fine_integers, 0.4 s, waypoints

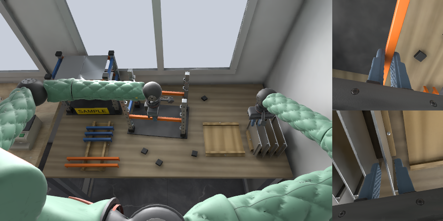R 709 -649 140, 0 -6 -100, -11 99 -6, 24. L 685 -128 159, 0 0 -100, -100 0 0, 11. Base. Camera 51 -285 1107, 58 9 -81, 11 -99 -3
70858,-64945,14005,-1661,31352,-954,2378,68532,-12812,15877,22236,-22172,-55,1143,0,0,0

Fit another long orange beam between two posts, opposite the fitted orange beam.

70785,-65165,12081,-1637,31340,-938,2378,68521,-12813,15892,22256,-22155,-62,43,7,-1,1
